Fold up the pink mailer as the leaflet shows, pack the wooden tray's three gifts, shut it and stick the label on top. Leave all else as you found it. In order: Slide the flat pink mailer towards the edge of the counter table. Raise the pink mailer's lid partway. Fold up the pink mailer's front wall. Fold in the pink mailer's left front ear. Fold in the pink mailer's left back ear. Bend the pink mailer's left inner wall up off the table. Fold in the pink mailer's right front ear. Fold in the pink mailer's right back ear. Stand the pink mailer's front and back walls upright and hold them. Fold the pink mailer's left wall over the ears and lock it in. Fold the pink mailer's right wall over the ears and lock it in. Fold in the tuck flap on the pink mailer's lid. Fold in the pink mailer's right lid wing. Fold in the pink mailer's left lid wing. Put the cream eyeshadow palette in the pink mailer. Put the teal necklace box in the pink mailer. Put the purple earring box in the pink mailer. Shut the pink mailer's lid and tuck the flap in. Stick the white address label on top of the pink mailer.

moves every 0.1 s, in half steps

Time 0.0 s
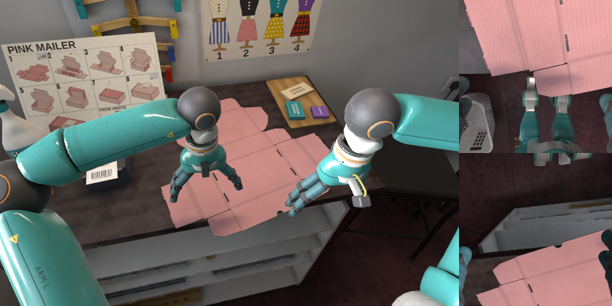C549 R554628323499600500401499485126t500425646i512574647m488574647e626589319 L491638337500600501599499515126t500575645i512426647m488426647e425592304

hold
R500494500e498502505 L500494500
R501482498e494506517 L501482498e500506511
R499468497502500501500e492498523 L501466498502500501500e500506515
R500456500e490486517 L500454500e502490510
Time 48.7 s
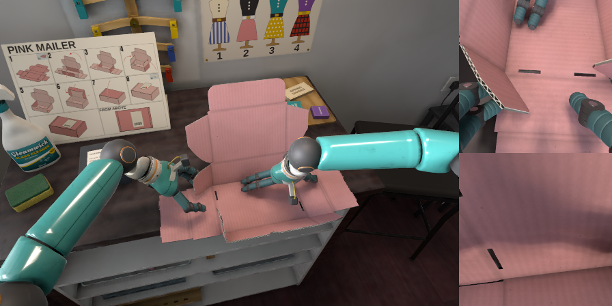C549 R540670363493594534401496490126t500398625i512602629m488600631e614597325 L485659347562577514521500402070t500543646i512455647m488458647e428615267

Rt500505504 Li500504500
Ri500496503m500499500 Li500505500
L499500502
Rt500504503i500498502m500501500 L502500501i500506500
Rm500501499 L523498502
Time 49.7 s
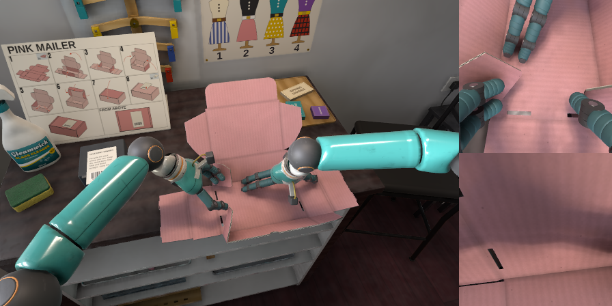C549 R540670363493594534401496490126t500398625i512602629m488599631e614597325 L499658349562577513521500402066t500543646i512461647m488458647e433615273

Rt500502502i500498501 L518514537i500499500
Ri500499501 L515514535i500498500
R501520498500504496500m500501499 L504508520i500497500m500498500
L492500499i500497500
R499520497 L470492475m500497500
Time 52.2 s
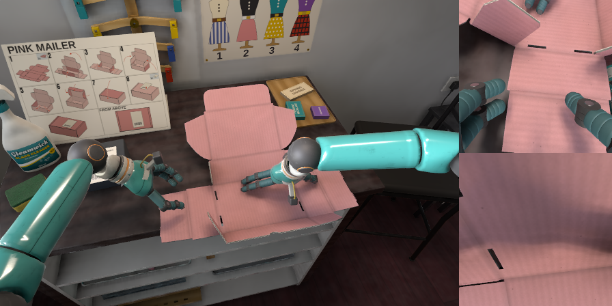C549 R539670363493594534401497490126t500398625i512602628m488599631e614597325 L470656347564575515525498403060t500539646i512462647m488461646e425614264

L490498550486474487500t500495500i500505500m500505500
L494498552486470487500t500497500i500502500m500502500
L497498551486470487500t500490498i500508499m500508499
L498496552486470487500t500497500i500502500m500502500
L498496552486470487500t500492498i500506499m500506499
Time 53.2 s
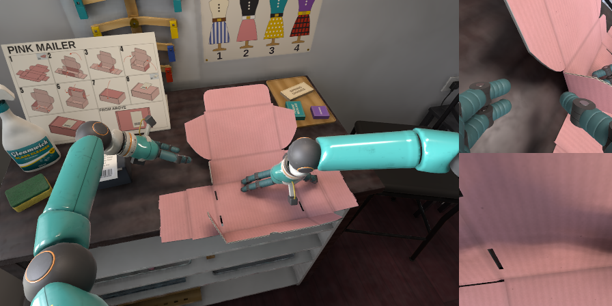C549 R539670363493594534401497490126t500398625i512602628m488599631e614597325 L470653375569564533567461436049t500534646i512467646m488468647e442614282

L546504534495488496500e522496519
L570506525
L581502519
L579494514
L566476499
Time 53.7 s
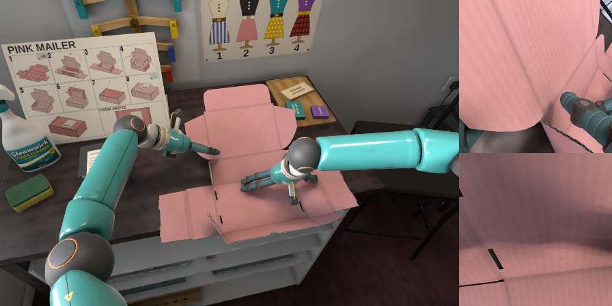C549 R540670363493594534401496490126t500398625i512602628m488599631e614597325 L489652381568564535569460439050t500534646i512466646m488467647e447615286

L547458479
L538446460
L530444448498502499500i500505501e452468465
L525454441i500507500
L517466444i500507500m500503499
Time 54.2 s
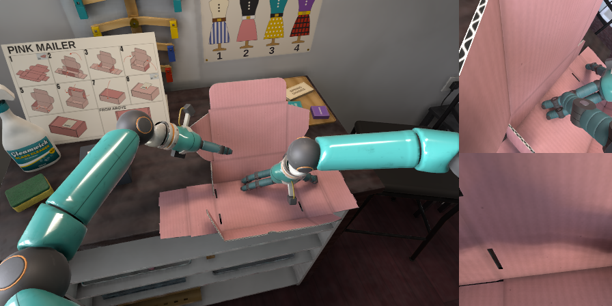C549 R540670363494594534400496492126t500397625i512602629m488599631e613597325 L497639368568564536569460440052t500534646i512467647m488463647e436608278

L495490482
L473512525m500505499
L448524538m500502500
L427524526i500498500m500500501
L414520510
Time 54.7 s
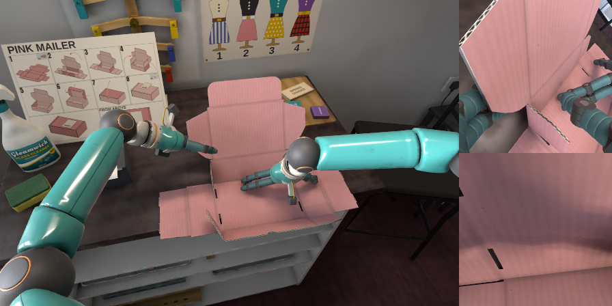C549 R540670363494594534400497492126t500398625i512602628m488599631e613596325 L484642372569564534568459439048t500534646i512469647m488467647e437610278

L415514494
L422514478504502502500
L437518460507504503500i500499500e457502454
L456524436513506506500
L473528413516510507500
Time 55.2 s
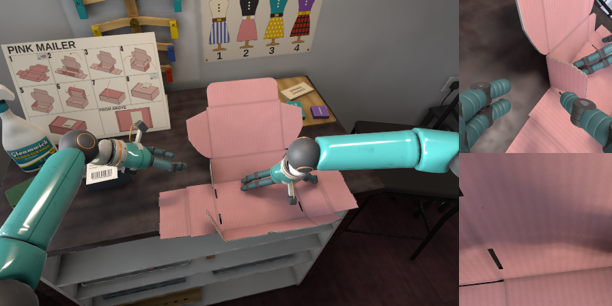C549 R540670363494594534400496492126t500398625i512602628m488599631e613597325 L468647360568564537567467434049t500534646i512467647m488467647e427612267

L478530402518512508500
L480530403518510508500
L480532403518510508500
L480532403518512508500e466484401
L480532403518512508500e473476404
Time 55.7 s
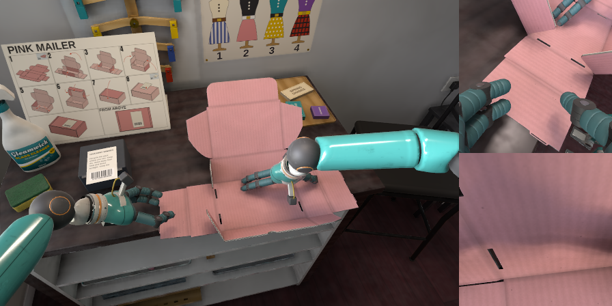C549 R540670363494594534400496492126t500398625i512602628m488599631e613597325 L462655333566563542562486423050t500534646i512467647m488467647e413611238

L481530406516512507500e482472408
L480532403516512507500e488466409
L481528412516510507500e494462421
L487522446509508504500
L496508485504504502500
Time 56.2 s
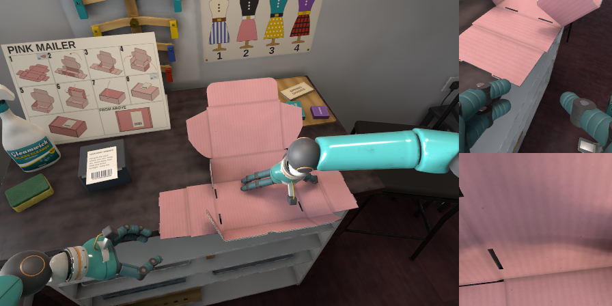C549 R540670363494594534400496492126t500398625i512602628m488599631e613597325 L458662312566561544556500417050t500534646i512467647m488467647e410603217

L499502502
hold
L497504501
L497520501
L497536501498502499500
L497544503
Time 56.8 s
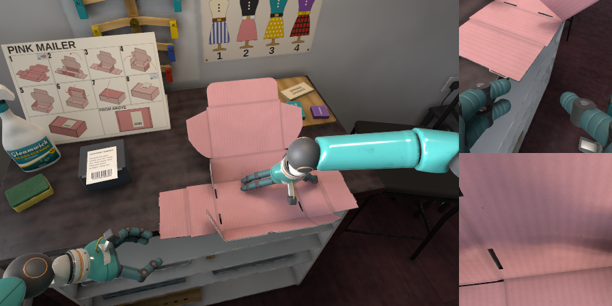C549 R540670363494594534400496492126t500398625i512602628m488599631e613597325 L458666312566561543555500416050t500534646i512467647m488467647e410605217

L498544504498502499500
L509538504
L521526507500502500500
L536512512
L544498515
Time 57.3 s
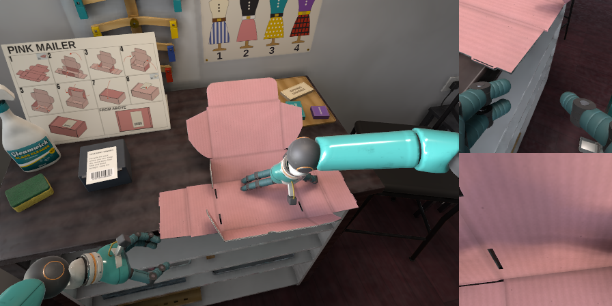C549 R540670363494594534400496492126t500398625i512602628m488599631e613597325 L463674314567561542554500416050t500534646i512467647m488467647e411613220

L529476513
L510454511499502502500
L497448521500510500500
R499522497 L490452531500518500500e502496534
L489460534504526502500
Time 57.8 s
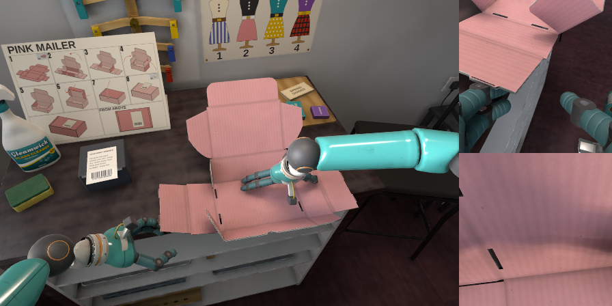C549 R540670363494594534400497492126t500397625i512602628m488599631e613597326 L466663318569562537548500412050t500534646i512467647m488467647e411610226

L491466533507530503500
L497474525511532505500
L501476518516532509500i500499500
L502478514517530510500
L503478512518530508500
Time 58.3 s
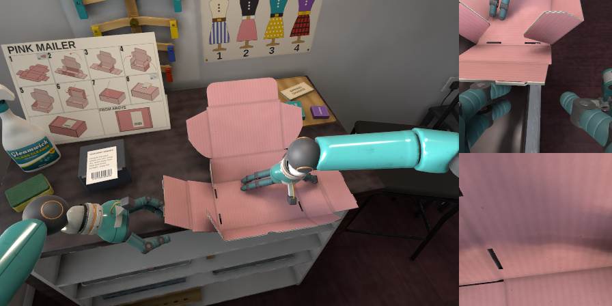C549 R540670363494594534400496492126t500397625i512602628m488599631e613597326 L465655324574563523520513403049t500534646i512468647m488467647e413614237

L505480513518528508500
L508482512519528511500
L508484510519526511500i500498500
L510486511519526511500
L510484511522526510500
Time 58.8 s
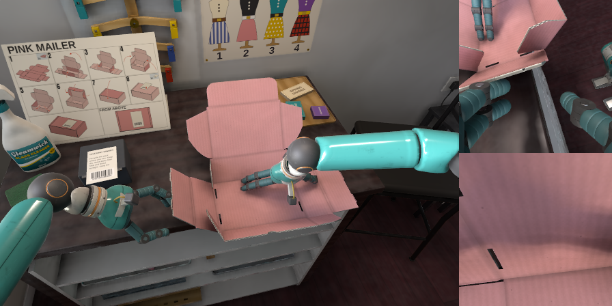C549 R540670363494594534400497492126t500397625i512602628m488599631e613597326 L467650326573567515492531405050t500534646i512467646m488467647e415615244

L511484509522526510500
L513484510521526512500
L514486513521526512500
L517486512522526510500
L518488513522526510500e508492521
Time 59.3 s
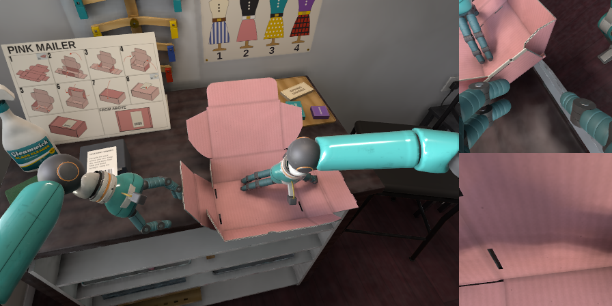C549 R540670363494594534400496492126t500397625i512602628m488599631e613597326 L471645329569571512465548419050t500534646i512466646m488467647e417614249

L520488514521526512500i500500501
L521488512521526512500
L523490513521526512500
L522488514521526512500
L523490513521526512500
